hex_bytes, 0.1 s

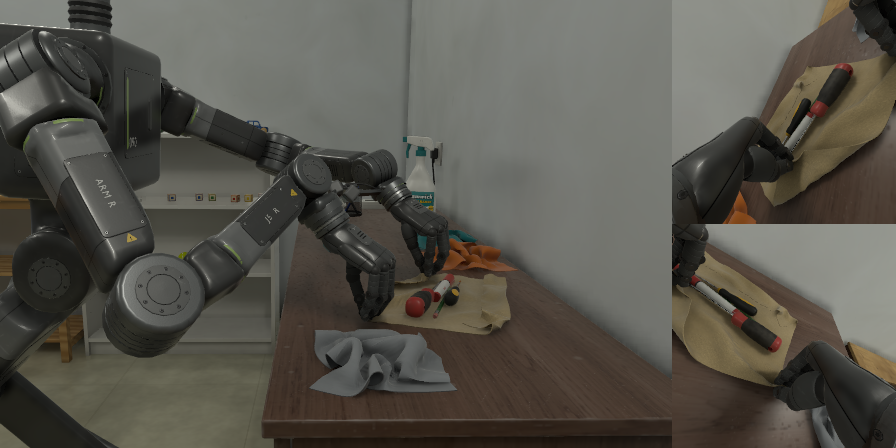R 57 284 809, 2 100 5, 95 0 -32, 0, tips 15 37 125, 20 52 126, 4 49 126, -13 47 122, -27 49 109. L 179 273 1004, 18 98 3, -73 11 67, 0, tips 14 -41 125, 20 -50 126, 4 -51 126, -13 -47 122, -28 -49 109. Base. Camera 1108, 0 18 98, 100 -1 0

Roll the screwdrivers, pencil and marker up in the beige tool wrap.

81080F7E5800800800FE98008008008008008008008008008008008008008008007DE81C7E77F87FB7C9FFF800800800800800800800800800800800800800800800800800800
